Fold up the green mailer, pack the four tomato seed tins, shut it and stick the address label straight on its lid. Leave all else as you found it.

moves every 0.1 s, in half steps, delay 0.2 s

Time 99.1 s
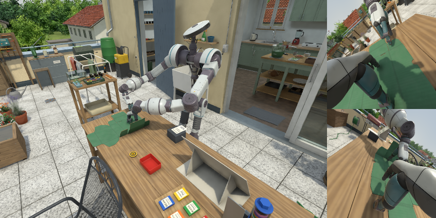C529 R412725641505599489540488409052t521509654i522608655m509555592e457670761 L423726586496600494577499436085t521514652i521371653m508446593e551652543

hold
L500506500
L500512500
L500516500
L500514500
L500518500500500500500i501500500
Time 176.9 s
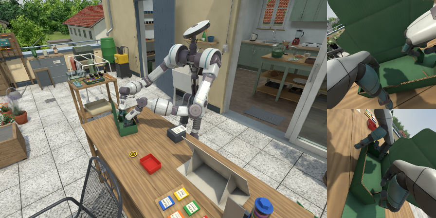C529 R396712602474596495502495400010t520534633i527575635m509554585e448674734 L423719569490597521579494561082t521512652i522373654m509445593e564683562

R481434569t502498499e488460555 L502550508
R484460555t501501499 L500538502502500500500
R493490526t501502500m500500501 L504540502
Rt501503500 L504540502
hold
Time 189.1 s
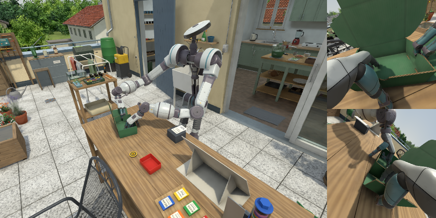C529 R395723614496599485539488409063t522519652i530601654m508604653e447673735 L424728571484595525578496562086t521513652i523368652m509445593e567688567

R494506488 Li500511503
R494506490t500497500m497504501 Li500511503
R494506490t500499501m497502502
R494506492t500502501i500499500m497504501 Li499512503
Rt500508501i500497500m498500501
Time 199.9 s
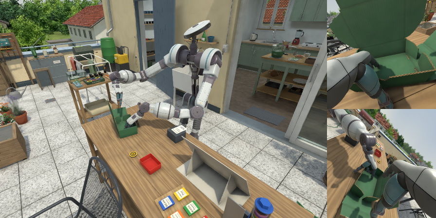C529 R394682609491598481538485409074t522491653i522617655m509554593e437660734 L424728571484595525578497563085t521513652i522369652m509445593e567688566

R470532553502500500500t500510500i500490500
R468530555t500510500i500489500
R468530555504500500500t500511500i500489500
R470530555t500511500i500489500
R470532555t500511500i501490500
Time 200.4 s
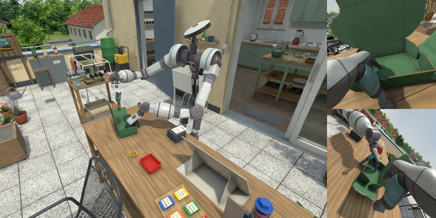C529 R386689626490598481538486408046t522509653i522598654m509554593e440658747 L424728571484595525578497563085t521513652i522369652m509445593e567688566

R472538551500500500500t500510500i501490500
R472544549496500498500t500510500i501490500
R474554543492498496500t500510500i500496500
R475562537490498494500t500510500i500496500
R483572519488498494500t500501500
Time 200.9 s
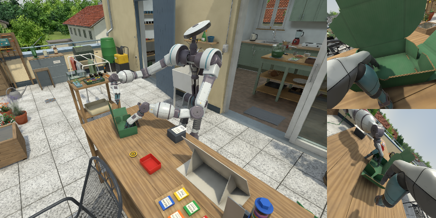C529 R380697638491597480538485409024t522524653i523584655m509554593e443657753 L424728571484595525578496563085t521513652i522369652m509445593e567688567

R492578502486498493500t501510497i502486497m500500497
R500582488482496491500t500502500i500499500m500500499
R501578480482496491500t499503500i499503501m500500501
R507556470486498493500i499503501m500500501
R512530459490498496500t501511497i502490497m500500497
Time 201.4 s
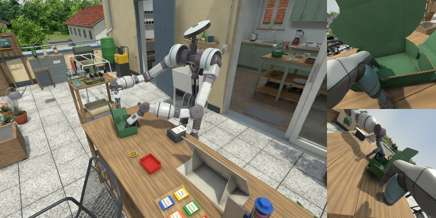C529 R379717640499593464539467414013t522533653i523579654m509554592e450670749 L424728571484596525578497563085t521513652i522369652m509445593e567688566

R514512455492498498500t500501500i500502500m499500500e503514478
R516506455494498496500m500500501
R514498459494500496500
R515494461496500496500 Li500509502
R513486465
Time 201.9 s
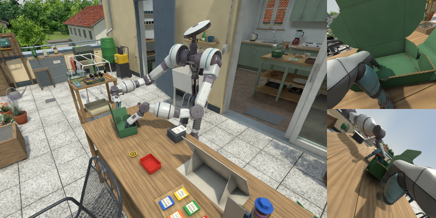C529 R383720629503590457539459417012t521535653i523580655m509554593e452675742 L424728571484596525578496563085t521513652i522369652m509445593e567688567

R509480470
R505490482 Li501509503
R500498492
hold
Ri499501500
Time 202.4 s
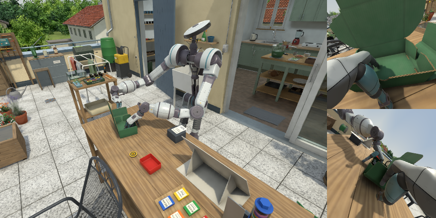C529 R386716623503590456538459417013t521535653i523581655m509554593e452676740 L424728571484596525578496562085t521513652i521369652m509445593e567688567

Li502510503
hold
hold
R496506498
Ri499501501
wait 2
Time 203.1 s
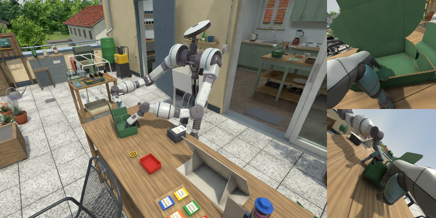C529 R386716623503590456538458418013t521534653i523581655m509554593e452676740 L424728571484596525578496563085t521513652i522369652m509445593e567688567

hold
R509494478502500502500 Li501510503
R520484457
R524476449i500501499
R518478455498498498500
R515478461496498496500
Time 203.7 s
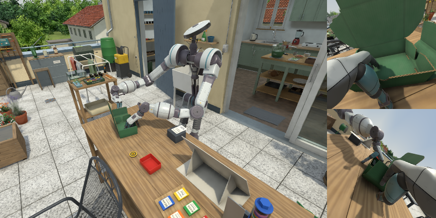C529 R388714619502590457539459417013t521534653i523581656m509554593e451676739 L424728571484596525578497563085t521513652i521369652m509445593e567688567

R511480466494498496500
R511486468492498496500
R511496466490498494500
R513508463486498493500
R513514461482496491500
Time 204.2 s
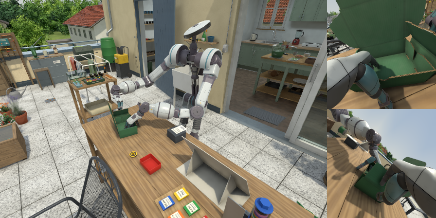C529 R393707609505588453539455420013t521534653i523581654m509554593e451677734 L424728571484596525578497563085t521513652i521369652m509445593e567688567

R511520464 Li501511503
R509520468
R505518478508502504500i499502501 Li502511503
R503516486518504509500e484484513
R502512490524506511500e477474517
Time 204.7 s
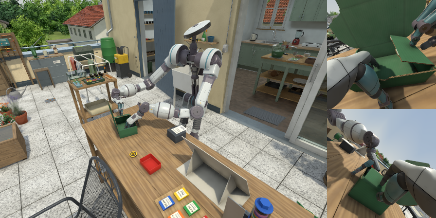C529 R398710599510583445538446425013t521534653i523581654m509554593e454683726 L424728571484596525578497563085t521513652i521369652m509445593e567688567

R502514492524506511500
R500514492524506511500 Li501511503
R500516492524504511500 Li501511503
R500516492524504511500i500499500 Li501511503
R498516494522506509500i500499500 Li501511503
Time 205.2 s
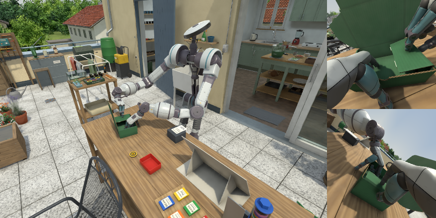C529 R399712598499593463539467414014t521534653i523583655m509554593e448676729 L424728571484596525578496563085t521513652i522369652m509445593e567688567

R498518498520504507500 Li501511503
R498518500518504507500i500499500 Li501511503
R498522500522504509500 Li501511503
R498522498531506513500i500498500 Li501511503
R498520494535506515500 Li501511503
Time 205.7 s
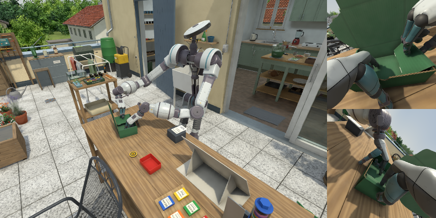C529 R399715598491597479538484409014t521534653i523582655m509554593e445673728 L424728571484596525578497563085t521513652i522369652m509445593e567688567

R498516494535506517500 Li501511503
R498512494535506515500i500497499 Li501511503
R496510496531506513500
R496508496518504507500
hold
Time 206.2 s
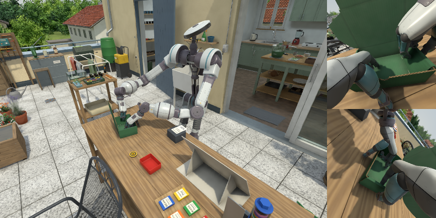C529 R399718598477597508533515407013t521534653i523582655m509554593e440669720 L424728571484596525578497563085t521513652i522369652m509445593e567688567

R494504502502500500500
hold
R494506500t500501500i500499500
R492506500500498500500t500504500i500499500
R488504500500496500500 Li500511503
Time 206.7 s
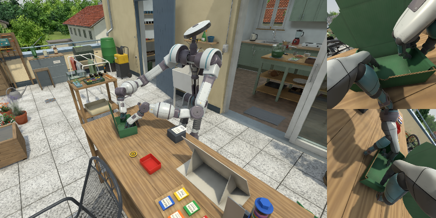C529 R399718598474595516531524408013t521534653i523582655m509554593e439668716 L424728571484596525578497563085t521513652i522369652m509445593e567688566

Rt500504500
R490504500t500503500i500499500
R494502500t500503500
R494500500t500503500
R494498500t500503500 Li501511503
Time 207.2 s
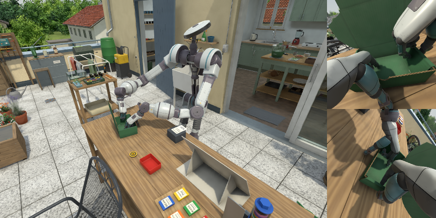C529 R398718598473595516532524409009t521539653i523583655m509554593e438667716 L424728571484595525578497562085t521513652i521369652m509445593e567688566

R494496500t500503500
R494496500t500503500
R496498500t499503500
hold
R496502500t500499500i501495499
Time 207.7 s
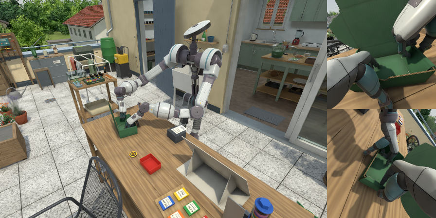C529 R398716598473595516532525409005t522544653i523585656m509554593e438667716 L424728571484596525578496562085t521513652i521369652m509445593e567688566

Rt501504499i501490498m500500499
Rm500500498
Rm500500497 Li501510503
Rt500505498i501491498m500500497
Rt500506498i501490498
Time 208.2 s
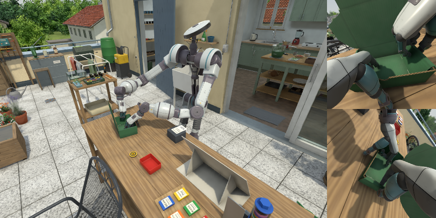C529 R398716598473595516532524409003t522545653i523583655m509554592e438667716 L423728571484596525578496562085t521513652i521369652m509445593e567688566

R496502500t500507498m500500498 Li502510503
R496498500t501507498i502490498m500500498
R496494500t501508497i502489497
R496492498t501509497i502488497
R498494498t501510497i502487497m500500499
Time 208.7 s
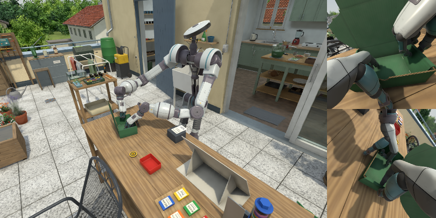C529 R398716598473595516532524409001t522546653i523581655m509555588e438667716 L424728571484596525578497563085t521513652i522369652m509445593e567688566

Rt500511497m500500498
Rt500512496i501487496
Rt501514495i502486496
Rt501515495i502485496m500500499
Rt501516494i503484495 Li501509502
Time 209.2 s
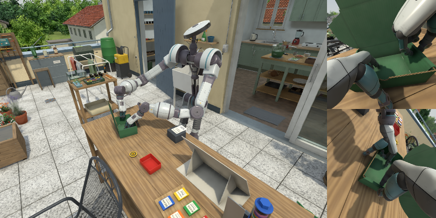C529 R398714598473595515533524409000t522547653i524578655m509555585e438666716 L424728571484596525578496563085t521513652i522369652m509445593e567688566

Rm500500499
R498502498500500498500t500508498i501493498
R498506496498500498500t500499500i499500500m500500501
R498512494i500501500m500500501
R498518496
R496526496t500501499i500502500
R496530498t500501499i499502500
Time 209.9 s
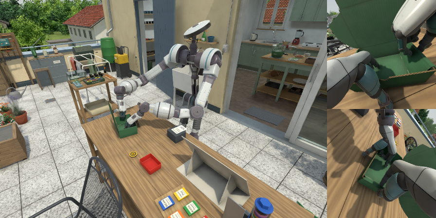C529 R398715597474595514533522408003t522543653i524579655m509555585e438667716 L424728571484596525578496563085t521513652i522369652m509445593e567688567

R496530498t500496499i499506500m500500501
R496528500t500491500i499506500m500500503
R496524500t500490500i499505500m500499504
R496516502t500494500m500499504
R496510500t500499500m500500503 Li500509502
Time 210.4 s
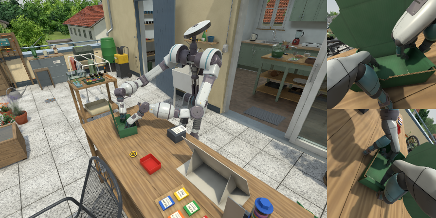C529 R398720597474595514533523408014t522536653i522587655m509554587e439668716 L424728571484595525578497563085t521513652i522369652m509445593e567688567

R494508500m500500503
Rm500501502
Ri500498499
hold
Rt500501500i500500499
R496504500t500504500i500501500 Li501509502
